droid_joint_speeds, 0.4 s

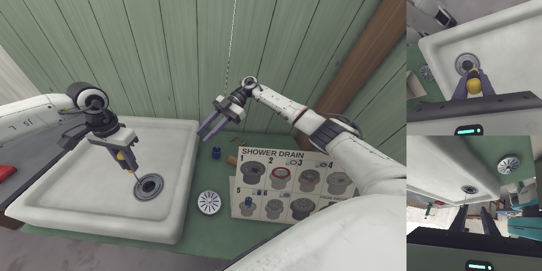R joints 60 49 -50 72 -57 91 98, 499 -194 271, -14 83 -55, -98 -19 -3, 40. L joints 93 21 -93 82 -87 89 -158, 510 84 222, 0 1 -100, 62 78 1, 29. Torso joints 386. Base. Head -25 42. Camera 145 -35 621, 68 -31 -67, -42 -91 0

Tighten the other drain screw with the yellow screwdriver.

[0.00, 0.01, 0.00, 0.01, 0.00, 0.00, 0.00, 0.69, 0.03, 0.01, 0.02, 0.00, 0.04, 0.03, 0.38, 1.00, 0.000, 0.000, 0.000, 0.000, 0.00, 0.00]
